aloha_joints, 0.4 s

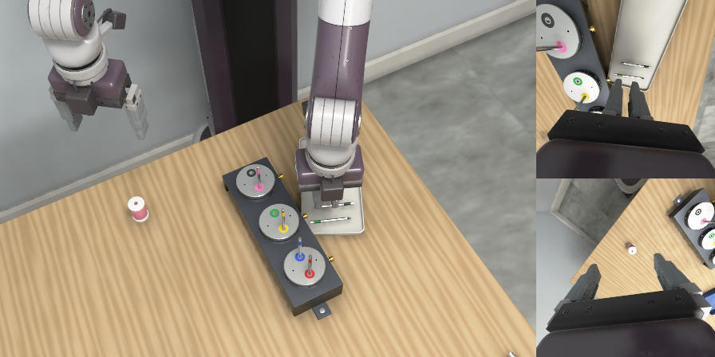R joints 24 9 39 103 1 28 2, 359 -321 213, 0 0 -100, 44 90 0, 94. L joints -25 59 27 52 1 46 13, 506 -22 82, -6 2 -100, 20 98 0, 16. Torso joints 800. Camera 1004 -222 983, -53 11 -84, 27 96 -4
[-0.435, 1.024, 0.476, 0.901, 0.017, 0.801, 0.224, 0.17, 0.418, 0.156, 0.689, 1.805, 0.010, 0.489, 0.032, 1.00, 0.800]

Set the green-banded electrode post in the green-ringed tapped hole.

[-0.432, 1.055, 0.453, 0.886, 0.013, 0.829, 1.096, 0.17, 0.418, 0.156, 0.689, 1.805, 0.009, 0.489, 0.033, 1.00, 0.800]
